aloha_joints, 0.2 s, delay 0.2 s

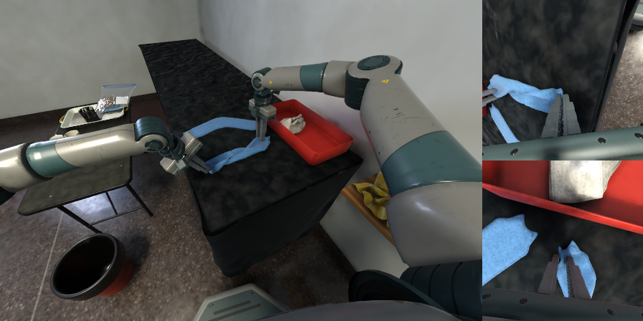R joints 98 29 -115 67 -74 78 -74, 736 -269 14, -5 -2 -100, -95 -30 6, 17. L joints 81 32 -87 115 71 -65 -66, 588 1 29, 23 -42 -88, -43 77 -48, 4. Torso joints 547. Base. Head -14 46. Camera 134 -20 524, 67 -17 -72, -25 -97 0
[1.413, 0.558, -1.521, 2.001, 1.233, -1.134, -1.151, 0.03, 1.719, 0.504, -1.999, 1.164, -1.295, 1.353, -1.284, 0.13, 0.547, 0.000, 0.000, 0.000, -0.251, 0.799]

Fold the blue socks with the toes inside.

[1.413, 0.557, -1.520, 2.000, 1.234, -1.134, -1.151, 0.05, 1.722, 0.525, -2.003, 1.204, -1.298, 1.348, -1.268, 0.06, 0.547, 0.000, 0.000, 0.000, -0.250, 0.799]
